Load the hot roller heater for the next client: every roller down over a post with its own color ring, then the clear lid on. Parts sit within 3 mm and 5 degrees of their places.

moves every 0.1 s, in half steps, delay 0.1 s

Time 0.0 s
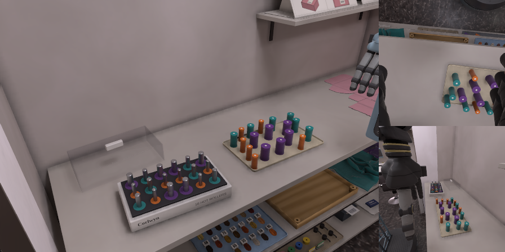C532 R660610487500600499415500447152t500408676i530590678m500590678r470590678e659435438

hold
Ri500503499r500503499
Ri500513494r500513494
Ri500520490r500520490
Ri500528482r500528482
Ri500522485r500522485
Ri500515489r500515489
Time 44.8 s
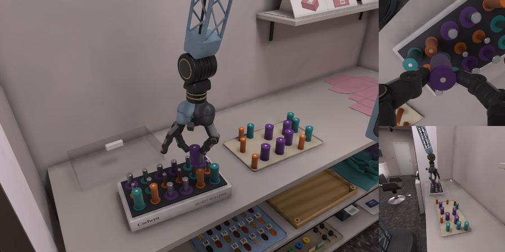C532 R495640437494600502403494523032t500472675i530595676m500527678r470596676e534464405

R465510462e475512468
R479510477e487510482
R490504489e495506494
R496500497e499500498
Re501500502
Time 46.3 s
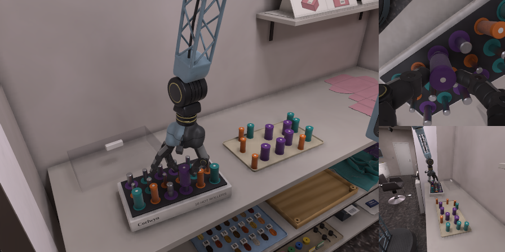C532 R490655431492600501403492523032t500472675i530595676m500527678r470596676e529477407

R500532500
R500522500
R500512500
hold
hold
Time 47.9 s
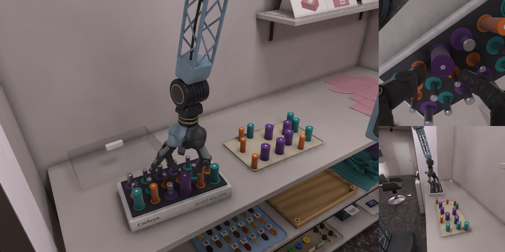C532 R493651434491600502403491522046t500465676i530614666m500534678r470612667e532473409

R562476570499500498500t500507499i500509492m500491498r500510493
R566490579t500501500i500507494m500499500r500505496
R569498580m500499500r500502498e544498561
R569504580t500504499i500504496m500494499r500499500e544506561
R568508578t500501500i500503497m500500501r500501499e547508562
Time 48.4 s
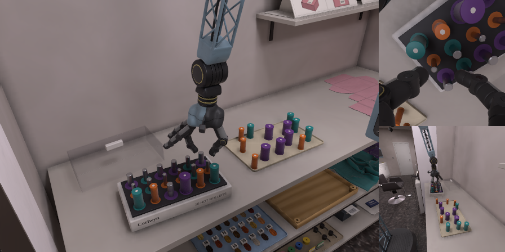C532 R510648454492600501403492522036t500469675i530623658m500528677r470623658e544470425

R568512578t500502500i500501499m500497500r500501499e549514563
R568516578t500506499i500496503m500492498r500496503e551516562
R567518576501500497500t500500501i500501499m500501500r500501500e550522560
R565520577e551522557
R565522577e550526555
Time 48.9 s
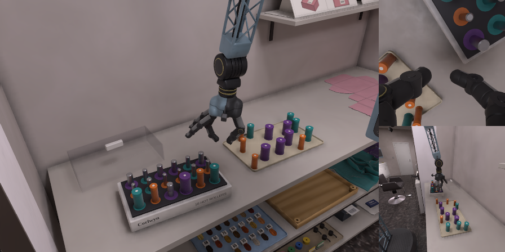C532 R527653475493600501403493522030t500472676i530623658m500525677r470623658e558475441

R567526576e552530555
R566530574t500499500e551534553
R563534572
R554534563
R543534550
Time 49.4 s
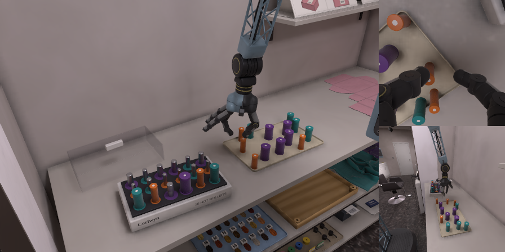C532 R544661494493600501403493522034t500470676i530625657m500527678r470625657e571484455

R529528535
R518522518
R508510507
hold
R498500501
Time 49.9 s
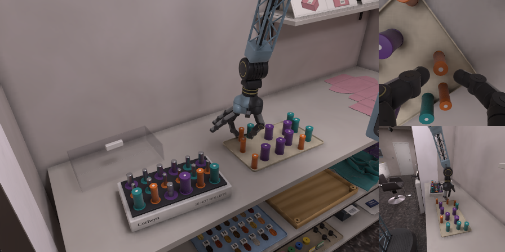C532 R548666499493600501403493522034t500470676i530625657m500527678r470625657e575489459

hold
R500502500
R500516500
R500532500
R500536500
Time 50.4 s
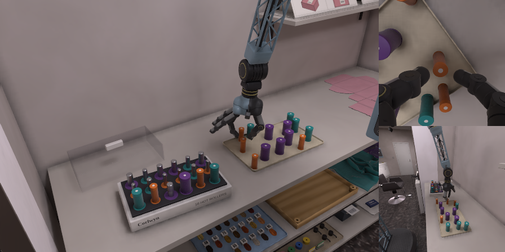C532 R548669499493600501403493522034t500470676i530625657m500527678r470625657e574492460

R500528500t500502500m500499500
R500516500t500505500m500496500
R500506500
Rt500505500m500496500
R501502497t500505500m500496500
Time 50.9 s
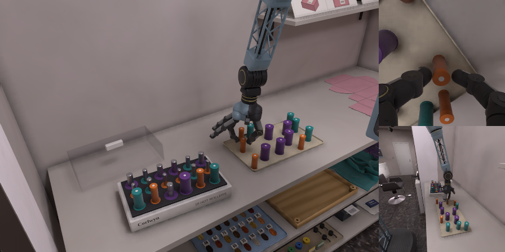C532 R548674499493600501403493522026t500475676i530625657m500524678r470625657e574496461

Rt500505500m500496500
R500498500t500505500m500496500
R500486500t500502499i500499501m500497499r500499501
R500470500t500506497i500495505m500490496r500495505
R499448498t500510496i500493506m500483494r500493506
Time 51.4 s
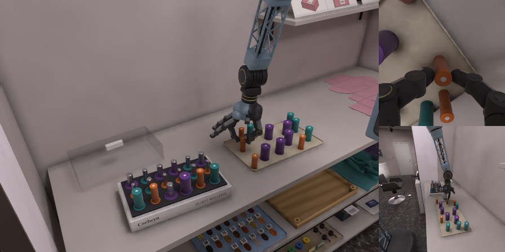C532 R548671499493600501403493522020t500478676i530624658m500522678r470624658e575494460

R493430495499500498500t500511496i500493506m500483494r500493506
R476422479t500511496i500492506m500483494r500492506
R454422462i500492506r500492506
R437434451i500492506r500492506
R427448443i500492505r500492505
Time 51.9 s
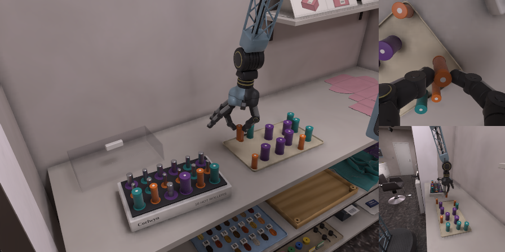C532 R540652492493600502403493522019t500478675i530612667m500520677r470612667e569476451

R421460436i500492505r500492505
R419466436i500493504r500493504e436472436
R418472434i500493504r500493504e438478435
R416478435e441484436
R415482433i500495502r500495502e444488436
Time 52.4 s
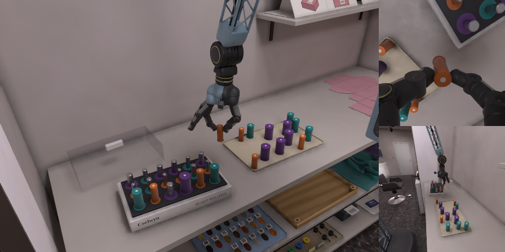C532 R518643475494600501403494522019t500478675i530601674m500520677r470601674e553469434

R415484433e444492436
R415486433i500497501r500496501e445496436
R415490433i500496502r500496502e447500435
R417494432e449504434
R417496432e451508433
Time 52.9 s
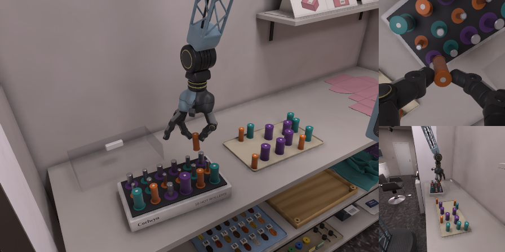C532 R495640456494600501403494522019t500478675i530596676m500520677r470595676e539468416

R415498433
R418502434
R427506443
R444508454501500502500
R462510468
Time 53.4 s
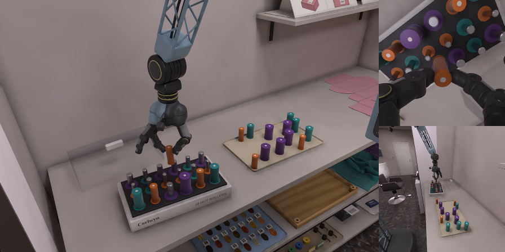C532 R475641440494600502403494522019t500478675i530595677m500520677r470595677e528473401

R477508480
R491506491
hold
hold
hold
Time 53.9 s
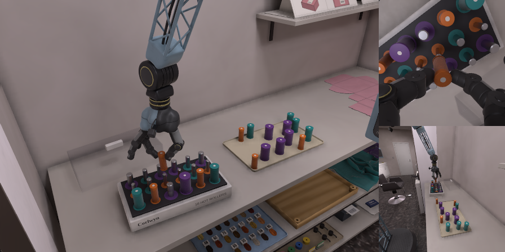C532 R472642438493600502403493522019t500478675i530595677m500520677r470595677e526475399

hold
R501512502500500504500
R503526501500500509500
R504530503
R501528502
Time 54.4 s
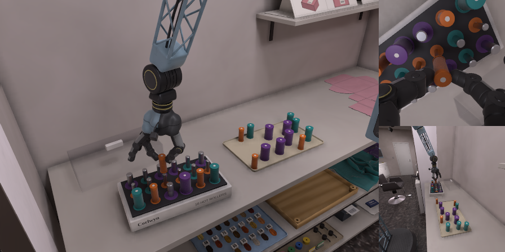C532 R473647438490599502403490522019t500478675i530595677m500520677r470595677e527477403

R500532500
R502542499
R501544502
R498542501
R499534498
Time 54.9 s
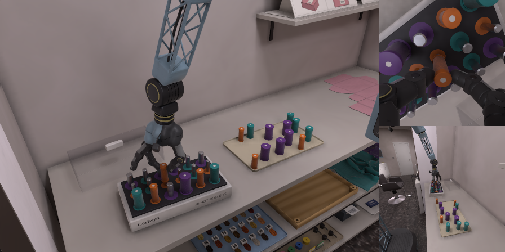C532 R472657438490599502403490522019t500478675i530595677m500520677r470595677e525486405

R500524500
hold
R500502500
hold
hold
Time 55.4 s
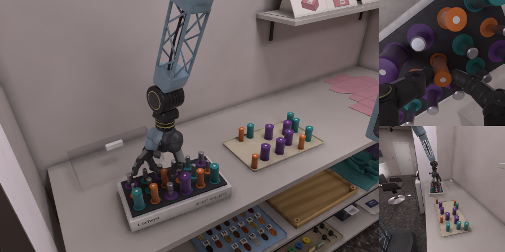C532 R472660438490599502403489522019t500478675i530595677m500520677r470595677e524488406

R501500502t500508497m500487495
R501502502t500503499m500496499
Rt500499500m500501500
R500500500
R500498500t500499500m500501500
R500494500t500499500
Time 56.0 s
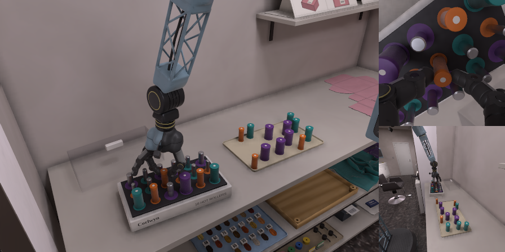C532 R472660438489599502403489522022t500477676i530595677m500522678r470595677e524488406

R500480500t500497500m500503500
R504468503t500494500i500510495m500506500r500510495
R529464513t500494500i500517491m500505500r500517491
R560470521t500496500i500523486m500503500r500519489
R583482532499500498500i500519487r500516489e538462541
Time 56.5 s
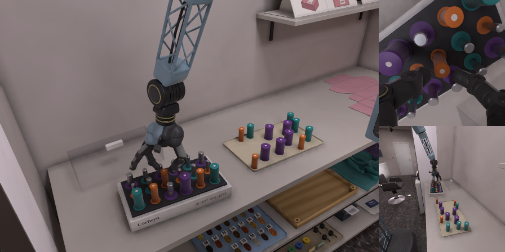C532 R476654439489599502403489522033t500471676i530606671m500527678r470606671e528480409

R597492538i500512491r500513490e544470552
R603500540i500508494r500510492e549478563
R606504541499500498500r500507494
R606506543
R605508539499500498500i500502498
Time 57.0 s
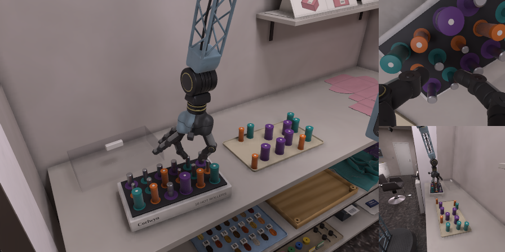C532 R503653450490600502403490522034t500470676i530623659m500528678r470623658e542474425

R605510539r500501499
R605512539498500496500
R603516540i500503497
R603518540
R603522540501500497500
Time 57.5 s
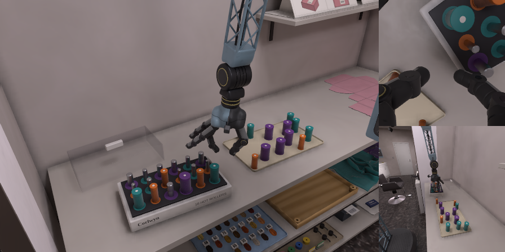C532 R530656461492600501403492522034t500470676i530622659m500528678r470624657e560474443

R597526538
R585530531
R569530526
R547528519
R529522513499500498500
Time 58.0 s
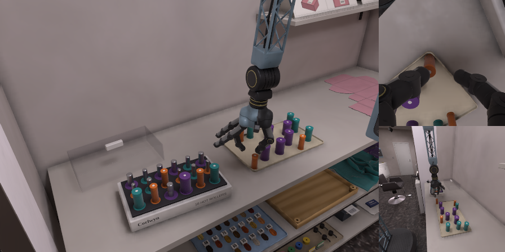C532 R553664469493600501403493522034t500470676i530622659m500528678r470624657e574481456

R512512505
hold
hold
hold
R502516499
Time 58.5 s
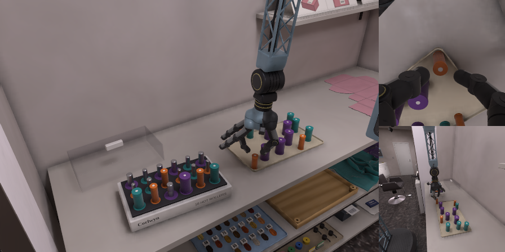C532 R555666470493600501403493522034t500470676i530622659m500528678r470624657e575482456

R502532499
R500534500
R498526501t500502500i500502498m500499500
R499516498t500505500m500496500
R500508500
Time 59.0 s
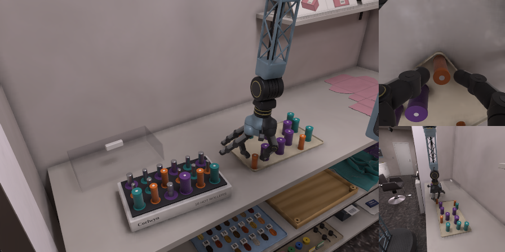C532 R555673470494600501403494522031t500472676i530622660m500527678r470624657e574489458

Rt500505500m500496500
R500502500t500505500m500496500
Rt500505500m500496500
R500498500t500505500m500496500
R500486500t500502499m500496499r500499501
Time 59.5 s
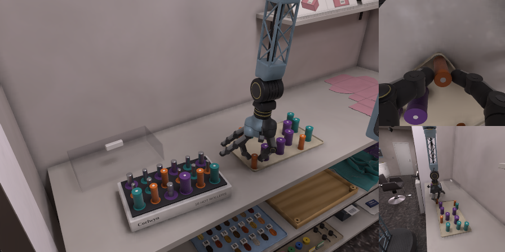C532 R555673470493600501403493522022t500477676i530621660m500523678r470624657e574489458

R502470499t500506498i500499500m500489496r500495505
R499448498t500510496i500496504m500482493r500493506
R494428496t500510496i500493506r500493506
R472418489t500512496i500493505m500483494r500492506
R449416479i500493505r500492506
